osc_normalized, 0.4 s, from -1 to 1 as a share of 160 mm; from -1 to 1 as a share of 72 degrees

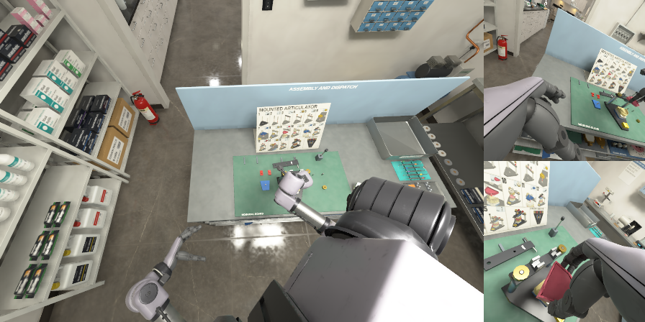R 156 -404 173, 2 -1 -100, -36 -93 0, 58, tips 14 7 124, 24 80 125, 5 78 125, -12 42 56, -28 40 51. L 298 93 244, -50 -67 -55, -86 47 21, 96, tips 15 12 123, 26 -105 124, 5 -106 125, -16 -106 122, -40 -102 103. Base. Head -48 66. Camera 200 -44 962, 27 -30 -91, -74 -67 0

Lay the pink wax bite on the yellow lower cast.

[-0.128, -0.094, -0.334, -0.001, 0.009, -0.241, 0.11, 0.010, 0.001, -0.005, 0.000, 0.000, 0.000, 0.000, 0.000, 0.000, -0.001, 0.006, -0.002, 0.000, 0.000, 0.000, 0.000, 0.000, 0.000, 0.000, 0.000, 0.000, -1.00, 0.000, 0.000, 0.000, 0.000, 0.000, 0.000, 0.000, 0.000, 0.000, 0.000, 0.000, 0.000, 0.000, 0.000, 0.000, 0.000, 0.000, 0.000, 0.000, 0.000]
